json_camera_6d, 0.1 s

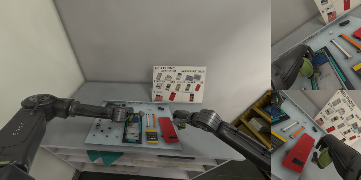R 242 203 535, -1 79 62, -7 -61 79, 5, tips 17 33 106, 18 61 108, 6 44 75, -10 40 66, -21 39 60. L -21 201 611, 16 79 59, -8 61 -79, 18, tips 17 -24 107, 17 -69 108, 6 -44 69, -10 -41 61, -21 -40 55. Base. Camera 558, 0 -79 -61
{"right": {"position": [0.242, 0.203, 0.535], "rotation": [-0.997, 0.041, -0.060, -0.073, -0.615, 0.785], "gripper": 0.005, "thumb": [0.017, 0.033, 0.106], "index": [0.018, 0.061, 0.108], "middle": [0.006, 0.044, 0.075], "ring": [-0.010, 0.040, 0.066], "little": [-0.021, 0.039, 0.060]}, "left": {"position": [-0.021, 0.201, 0.611], "rotation": [0.984, -0.080, -0.159, -0.078, 0.610, -0.788], "gripper": 0.018, "thumb": [0.017, -0.024, 0.107], "index": [0.017, -0.069, 0.108], "middle": [0.006, -0.044, 0.069], "ring": [-0.010, -0.041, 0.061], "little": [-0.021, -0.040, 0.055]}, "base": [0.000, 0.000, 0.000]}

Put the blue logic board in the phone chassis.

{"right": {"position": [0.242, 0.203, 0.535], "rotation": [-0.997, 0.040, -0.061, -0.073, -0.615, 0.785], "gripper": 0.005, "thumb": [0.018, 0.033, 0.106], "index": [0.018, 0.062, 0.108], "middle": [0.006, 0.044, 0.074], "ring": [-0.010, 0.040, 0.066], "little": [-0.022, 0.039, 0.059]}, "left": {"position": [-0.021, 0.202, 0.611], "rotation": [0.984, -0.080, -0.159, -0.078, 0.610, -0.788], "gripper": 0.016, "thumb": [0.017, -0.025, 0.107], "index": [0.017, -0.068, 0.108], "middle": [0.006, -0.044, 0.069], "ring": [-0.010, -0.041, 0.061], "little": [-0.020, -0.040, 0.055]}, "base": [0.000, 0.000, 0.000]}
